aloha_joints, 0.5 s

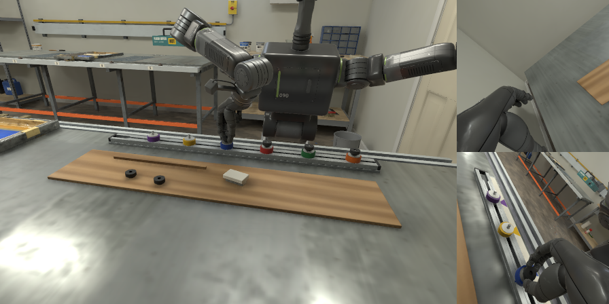R joints 133 24 -124 89 -53 107 15, 473 -196 48, 0 0 -100, -79 -61 0, 19, tips 15 30 124, 23 64 125, 6 63 125, -10 43 56, -22 42 51. L joints 137 60 -71 85 87 -106 24, 504 383 333, 0 0 -100, -100 0 0, 96, tips 15 12 123, 21 -106 124, 4 -106 125, -13 -107 122, -28 -104 102. Torso joints 132. Base. Camera 1186 -51 337, -89 -17 -42, -20 98 2
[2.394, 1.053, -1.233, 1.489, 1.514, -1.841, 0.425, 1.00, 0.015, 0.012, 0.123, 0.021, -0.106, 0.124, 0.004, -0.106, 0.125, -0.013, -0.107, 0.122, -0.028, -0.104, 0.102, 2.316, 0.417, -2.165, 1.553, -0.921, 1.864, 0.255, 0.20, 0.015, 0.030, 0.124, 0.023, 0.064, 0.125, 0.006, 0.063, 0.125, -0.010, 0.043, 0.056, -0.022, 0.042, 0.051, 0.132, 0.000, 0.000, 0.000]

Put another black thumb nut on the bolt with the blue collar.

[2.394, 1.053, -1.233, 1.489, 1.514, -1.842, 0.425, 1.00, 0.015, 0.012, 0.123, 0.021, -0.106, 0.124, 0.004, -0.106, 0.125, -0.013, -0.107, 0.122, -0.028, -0.104, 0.102, 2.326, 0.410, -2.156, 1.606, -1.002, 1.868, 0.138, 0.24, 0.014, 0.028, 0.124, 0.024, 0.066, 0.125, 0.006, 0.066, 0.125, -0.011, 0.042, 0.056, -0.021, 0.041, 0.051, 0.132, 0.000, 0.000, 0.000]
